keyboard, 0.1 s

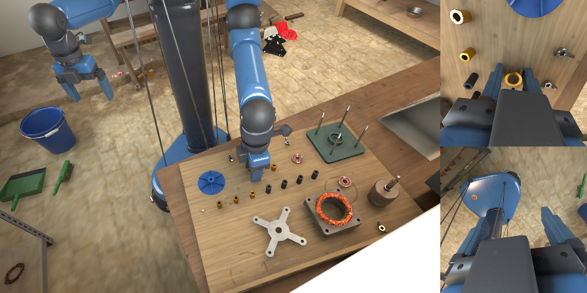R -415 477 586, 0 100 0, -100 0 -3, 94. L 57 611 384, 0 100 0, -23 0 97, 38. Base. Camera 635, -5 79 62, 100 6 0

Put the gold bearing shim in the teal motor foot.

L> x3
